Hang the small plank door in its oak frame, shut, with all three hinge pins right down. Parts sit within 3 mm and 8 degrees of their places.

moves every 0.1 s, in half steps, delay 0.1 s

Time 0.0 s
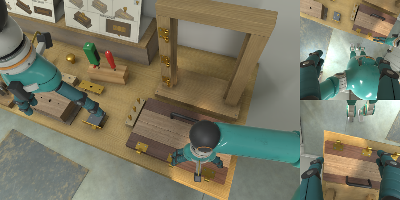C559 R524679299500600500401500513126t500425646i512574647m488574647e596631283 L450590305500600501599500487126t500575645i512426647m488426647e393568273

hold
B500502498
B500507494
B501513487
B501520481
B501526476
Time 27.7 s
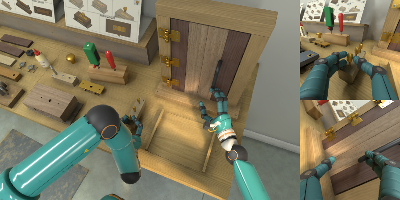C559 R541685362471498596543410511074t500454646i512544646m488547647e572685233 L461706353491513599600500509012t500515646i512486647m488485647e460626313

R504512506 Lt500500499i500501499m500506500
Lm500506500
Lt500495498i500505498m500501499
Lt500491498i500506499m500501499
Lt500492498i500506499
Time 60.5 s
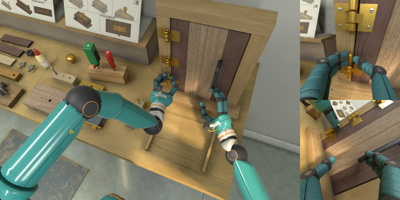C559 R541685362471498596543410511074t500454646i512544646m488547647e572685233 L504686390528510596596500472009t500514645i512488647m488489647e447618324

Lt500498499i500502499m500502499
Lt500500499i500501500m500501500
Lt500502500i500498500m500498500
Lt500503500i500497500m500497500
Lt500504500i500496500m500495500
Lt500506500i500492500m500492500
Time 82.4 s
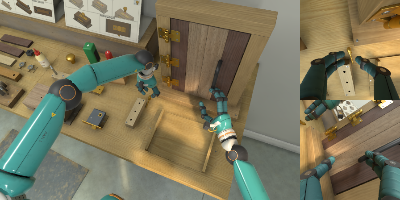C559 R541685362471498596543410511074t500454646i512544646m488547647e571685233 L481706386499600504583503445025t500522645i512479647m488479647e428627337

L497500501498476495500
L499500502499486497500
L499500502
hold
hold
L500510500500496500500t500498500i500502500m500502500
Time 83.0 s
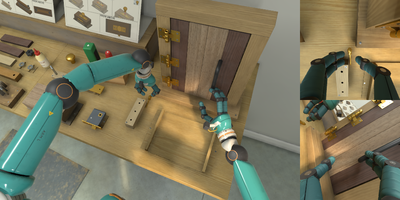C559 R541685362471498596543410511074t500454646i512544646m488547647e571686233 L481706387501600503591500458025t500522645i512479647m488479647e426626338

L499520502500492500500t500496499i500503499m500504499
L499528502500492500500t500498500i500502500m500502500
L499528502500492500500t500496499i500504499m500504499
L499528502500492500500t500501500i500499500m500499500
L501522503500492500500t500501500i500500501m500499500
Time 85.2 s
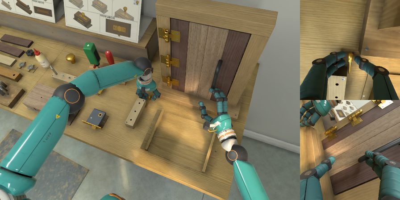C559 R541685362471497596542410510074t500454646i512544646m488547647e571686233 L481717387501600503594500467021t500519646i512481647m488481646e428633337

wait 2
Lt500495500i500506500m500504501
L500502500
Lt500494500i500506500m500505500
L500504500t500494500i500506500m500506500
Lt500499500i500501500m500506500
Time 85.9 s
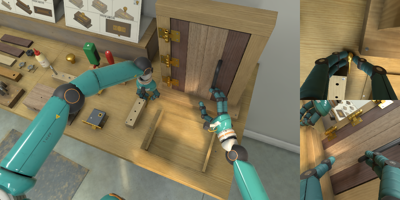C559 R541685362471498596542410511074t500454646i512544646m488547647e571686233 L481717387501600503594500467012t500515646i512486647m488485647e428633337

Li500501499m500506499
Lm500503499
Lt500494498i500505498
Lt500492498i500506499m500502499
hold
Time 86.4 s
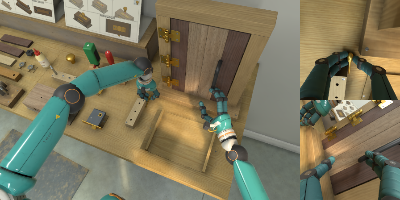C559 R541685362471498596542410511074t500454646i512544646m488547647e571686233 L481717387501600503594500467009t500514646i512487647m488488647e428634337

Lt500494498m500503499
Li500506498
hold
L498500499
L501492498
L501484498
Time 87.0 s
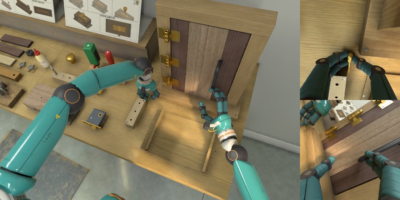C559 R541685362471498596542410511074t500454646i512544646m488547647e571686233 L481717387501600503594500467009t500513646i512487647m488488647e428633337

L501478498
L500470496503500499500
L501454494505500498500
L499434488510498498500
L496416480518496496500
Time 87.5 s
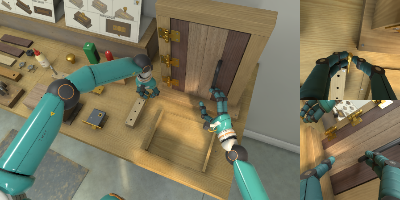C559 R541685362471497596542410511074t500454646i512544646m488547647e571686233 L481709386502600505594500467008t500513646i512487647m488488647e425627338

L496406473526494493500
L499414470530490493500
L503426468533488492500e485400463
L503434468533486492500
L502432470533486492500e496424458
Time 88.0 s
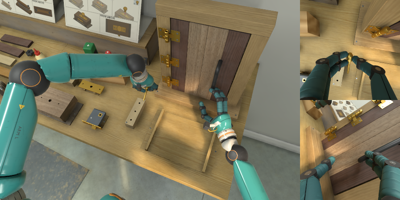C559 R541685362471497596543410510074t500454646i512544646m488547647e571686233 L481687380506595530596502474008t500513646i512487647m488488647e416600333

L502434470533486492500e487446469
L505432471533486492500e492456471
L511428474535490493500e498462472
L515422479538494492500e500466473
L516422481537496494500e499480484
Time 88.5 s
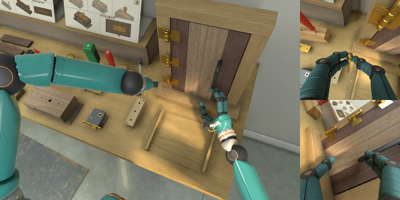C559 R541685362471497596542410511074t500454646i512544646m488547647e571686233 L483668373508580559599501485008t500513646i512487647m488488647e414584323

L519420485537498494500e505480480
L521420486537500494500e511480479
L521422484538500495500e511486483
Ri500535494 L522420487539500493500e518484478
L523420489537500494500e517486479
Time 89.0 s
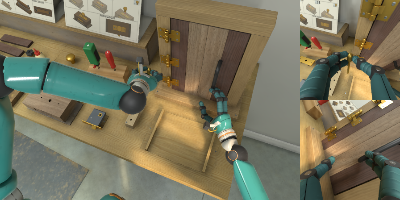C559 R541685362471497596542410511074t500454646i512544646m488547647e571686233 L488648369511558581599499486008t500513646i512487647m488488647e415578318

L527412496537502494500e512494490
L533412505535506493500
L538410514533510492500
L541406521530512493500
L542404528529512492500
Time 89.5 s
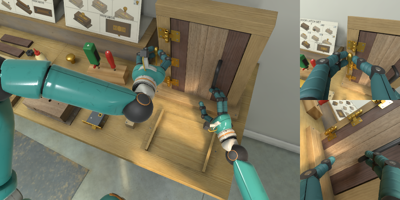C559 R541685362471497596542410511074t500454646i512544646m488547647e571686233 L496624369517527595599498483008t500513646i512487647m488488647e418575314

L538414535524510492500e504494491
L528434543515508496500e506500496
L520450548508504497500e507506504
L515464546
L510476534
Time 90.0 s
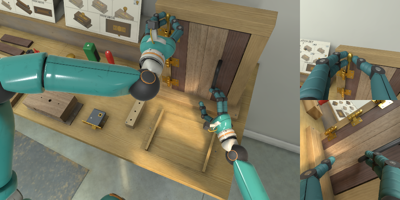C559 R541685362471497596542410510074t500454646i512544646m488547647e571686233 L506601380526506596597497474008t500513646i512487647m488488647e420575313

L504492518
hold
L498498499502500501500
hold
L498506499
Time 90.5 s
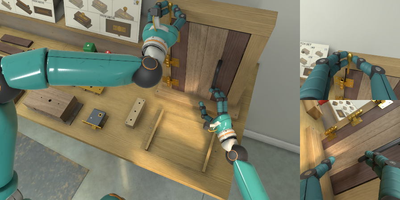C559 R541685362471497596542410510074t500454646i512544646m488547647e571686233 L507597384526505596596497474008t500513646i512487647m488488647e421576314

L496526498501502498500
L496542500
L491546504499502497500
L491540509
L491524518
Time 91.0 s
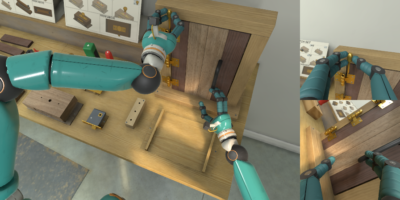C559 R541685362471497596542410511074t500454646i512544646m488547647e571686233 L506605384528504596596496473008t500513646i512487647m488488647e420578316

L491512522
L491506522
L491504518
hold
hold
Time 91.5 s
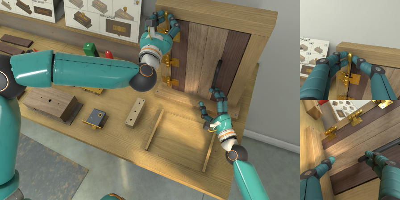C559 R541685362471497596542410510074t500454646i512544646m488547647e571686233 L504608389528504596596496472008t500513646i512487647m488488647e419581319

hold
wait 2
L501500498
hold
L501498498
hold
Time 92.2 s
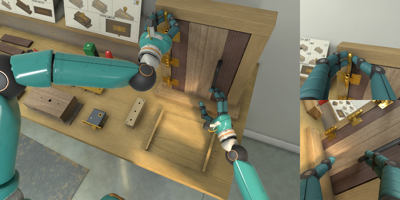C559 R541685362471497596542410510074t500454646i512544646m488547647e571686233 L504609390528504596596496472008t500513646i512487647m488488647e419581319

hold
L499506502
L498510504503500499500e503500499
L498514504
L499514502
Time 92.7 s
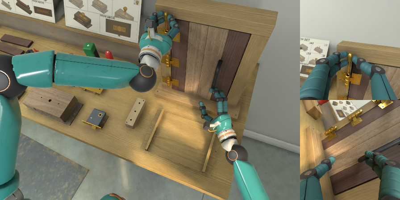C559 R541685362471497596542410511074t500454646i512544646m488547647e571686233 L504610390528503596596496472008t500513646i512487647m488488647e419581319

L497520501
L498520499
L500522500
L500524500
L500524500
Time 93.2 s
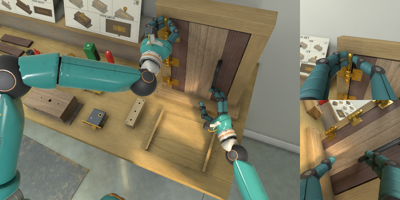C559 R541685362471497596542410511074t500454646i512544646m488547647e571686233 L504615390528503596596496472008t500513646i512487647m488488647e420583321

L500522500
L500512500
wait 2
Lt500497499i500503499m500501500
Lt500499500i500501500m500501500
Lt500502500i500498500m500498500
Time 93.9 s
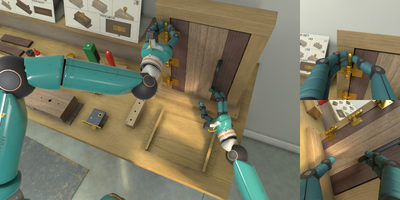C559 R541685362471497596542410511074t500454646i512544646m488547647e571686233 L504619390528503596596496472009t500514646i512487647m488488647e421585322

Lt500503500i500497500m500497500
Lt500504500i500496500m500495500
Lt500507500i500493500m500492500
Lt500506499i500494499
Lt500504499i500496499
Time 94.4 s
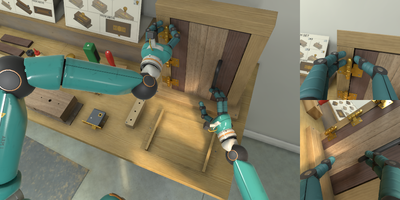C559 R541685362471497596542410511074t500454646i512544646m488547647e571686233 L504619390528503596596496472018t500518646i512483648m488484647e421585322

Li500499499m500498500
hold
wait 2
R504502488 L495494484
R508502475 L488488462
R513500460 L479488436499502502500e479468480
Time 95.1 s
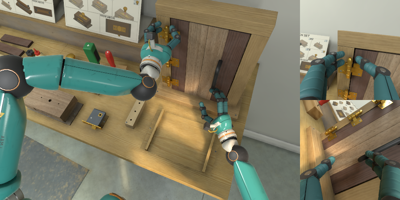C559 R541685361471497596542410510074t500454646i512555646m488535645e571687232 L503618388528503596596496472025t500522645i512479647m488479647e421584321

R521496454i500492501m500507502 L468498421496504503500e472462475
R532496440i500474505m500526507 L459516421493508505500
R539494430i500471505m500529507 L453530425489510508500
R539492432i500481502m500520503 L454534435489510508500
R534494441 L461532444489510508500
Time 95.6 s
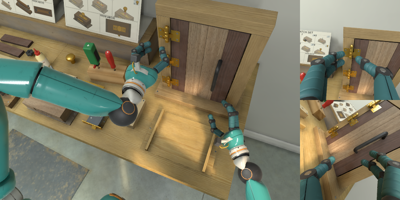C559 R549684345471498596543410511073t500454646i512551646m488538647e571690217 L493621367534510593594498466025t500522645i512479647m488479647e411576317

R529496452 L470528453490508506500e462506512
R522496462m500502500 L476522463493506505500
R513498479 L485512481
L495502493
hold
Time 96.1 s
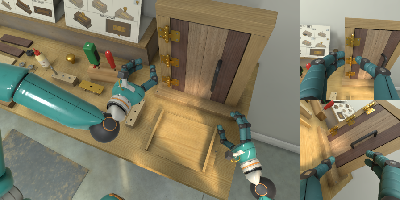C559 R555683335471498596543410511074t500454646i512546647m488544647e568692205 L487627358539517591592500461025t500522645i512479647m488479647e403576318

hold
R500500500
hold
R500500500
hold
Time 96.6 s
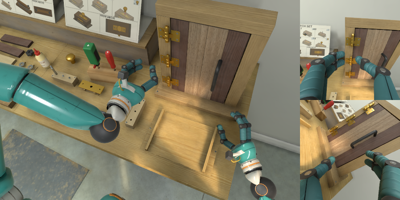C559 R555683335471498596543410511074t500454646i512546647m488544647e568693206 L487627358539517591592500461025t500522645i512479647m488479647e403576318

hold
hold
hold
hold
hold
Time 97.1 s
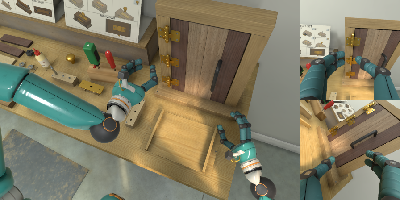C559 R555683336471498596543410511074t500454646i512546647m488544647e568693206 L487627358539517591592500461025t500522645i512479647m488479647e403576318

done
